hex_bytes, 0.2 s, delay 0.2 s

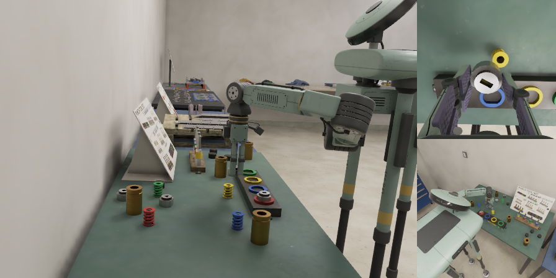R 107 366 1225, 0 100 -1, -9 1 100, 46. Base. Camera 485, 1 22 98, 100 -5 0

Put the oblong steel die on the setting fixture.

63695B8A57F680B5A3B17800800800
